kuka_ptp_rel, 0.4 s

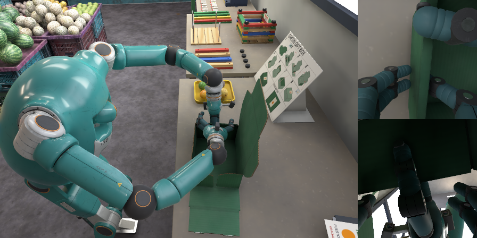R joints 78 33 -54 74 -41 41 17, 552 135 110, -3 99 -15, -99 -1 15, 109, tips 0 -69 143, 12 60 146, -12 53 147. L joints 87 54 -56 95 -99 84 -32, 556 131 50, 8 -18 -98, 1 -98 18, 13, tips 0 13 144, 12 -16 146, -12 -17 146. Torso joints 404. Base. Camera 535 -711 790, -12 77 -63, 99 12 -4

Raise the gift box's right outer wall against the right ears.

R: PTP_REL {A1 -2.07, A2 9.87, A3 3.44, A4 6.36, A5 2.71, A6 4.30, A7 1.69}
R: GRIP(93.2)
R: SET_thumb({thumb_x 0.0, thumb_y 17.8, thumb_z 3.8})
R: SET_index({index_x 0.0, index_y -5.3, index_z 0.6})
L: PTP_REL {A1 2.14, A2 1.14, A3 1.29, A4 1.42, A5 2.26, A6 2.61, A7 1.12}
L: GRIP(67.2)
L: SET_thumb({thumb_x 0.0, thumb_y 28.5, thumb_z 0.8})
L: SET_index({index_x 0.0, index_y -25.0, index_z 0.0})
L: SET_middle({middle_x 0.0, middle_y -25.1, middle_z 0.1})
